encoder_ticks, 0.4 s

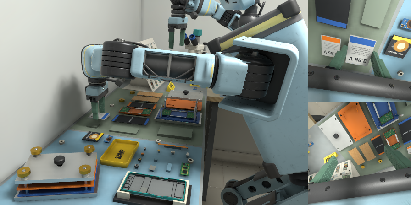R joints 150 42 -92 101 -66 103 -118, 477 -202 1066, 0 0 -100, 0 100 0, 110. L joints 127 25 -108 70 -80 77 -119, 629 185 816, 0 0 -100, -31 95 0, 55. Torso joints 338. Base. Camera -13 914 1221, 44 -83 -35, -87 -48 3
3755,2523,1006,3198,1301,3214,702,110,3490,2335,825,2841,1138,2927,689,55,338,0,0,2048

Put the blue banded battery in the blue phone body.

3753,2523,1005,3199,1300,3213,702,110,3547,2329,826,3034,1143,2931,879,51,339,0,0,2048
